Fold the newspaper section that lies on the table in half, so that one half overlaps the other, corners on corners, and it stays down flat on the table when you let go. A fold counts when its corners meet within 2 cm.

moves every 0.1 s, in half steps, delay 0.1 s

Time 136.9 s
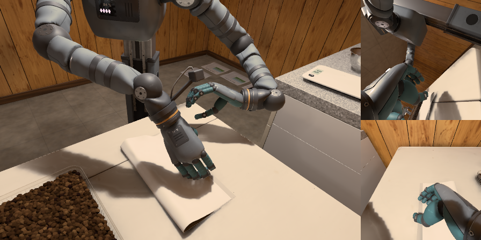C536 R517598346545583533535517408036t515521624i521572625m504572625r487574622l472575609e423544379 L513591386422559477563567460028t515475625i521432626m504432625r487431622l472430609e553559444

R422464502491488505500
R414478500486482511500 L497500502
R420490503480478517500
R429494505479476519500
R431496506480478521500
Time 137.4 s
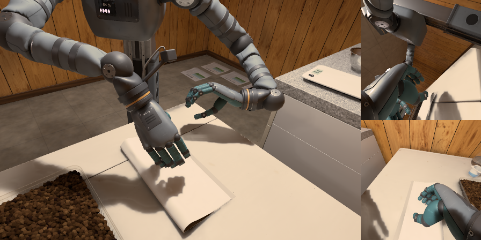C536 R497591345532591527547509412036t515521624i521572625m504572625r488573622l472575609e404537375 L513591386422559477563567460028t515475625i521432626m504432625r487431622l472430609e553560444

R431498506478480522500
R431500508478480522500
R431502517476486523500
R433508523475494524500
R448514526479498519500
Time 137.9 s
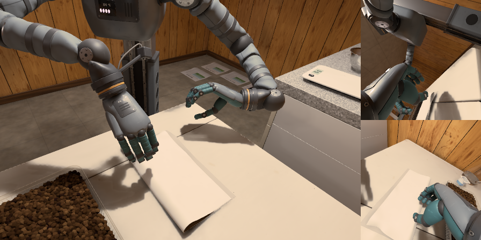C536 R479591347511599512559504419036t515521624i521572625m504572625r488573622l472575609e394532376 L513591386422559477563567460028t515475625i521432626m504432625r487431622l472430609e553560444

R465514523485500514500
R483508515491500508500
R494502506
hold
hold
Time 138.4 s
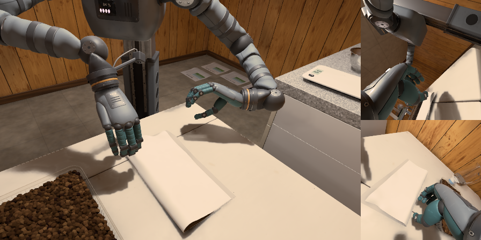C536 R471594350500600500560500420036t515521624i521572625m504572625r488573622l472575609e390532377 L513591386422559477563567460028t515475625i521432626m504432625r487431622l472430609e553560444

R501512506500514500500
R504522511499524498500
R504528511499518498500
R501528506500506500500
R503526505
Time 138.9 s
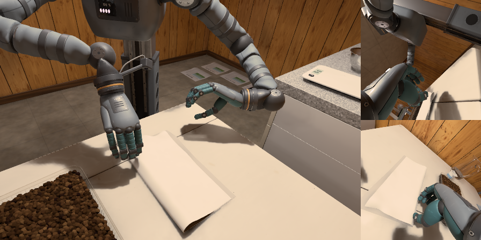C536 R472599352500600500549500413036t515521624i521572625m504572625r488573622l472575609e393537378 L513591386423559477563567460028t515475625i521432626m504432625r487431622l472430609e553560444

R504524507
R502514503
R499504503
hold
Rt500501500i500501500
hold
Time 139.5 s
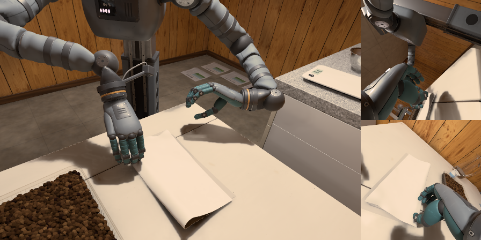C536 R473603352500600500550500413036t515522624i521573625m504572625r488573622l472575609e394539378 L513591386422559477563567460028t515475625i521432626m504432625r487431622l472430609e553560444

hold
Rt499501500
hold
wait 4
R498510501t500499500
R496518500i500500501
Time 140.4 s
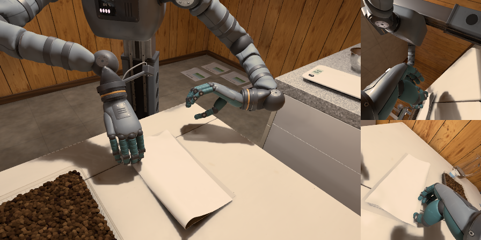C536 R473603352500600500550500413036t515522624i521573625m504572625r488573622l472575609e394539378 L513591386422559477563567460028t515475625i521432626m504432625r487431622l472430609e553560444

R496522500
R496520500
R494520501t500501500i500501500
hold
R495510503
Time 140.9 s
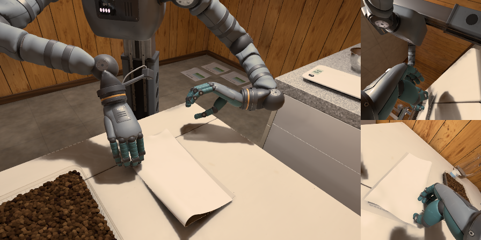C536 R473605352501600499550499413036t515520624i521571625m504572625r488573622l472575609e394540378 L513591386423559477563567460028t515475625i521432626m504432625r487431622l472430609e553560443

R495500503
R495494503i500501500
R495486503t500501500i500501500e496500500
R496480500
R496478500
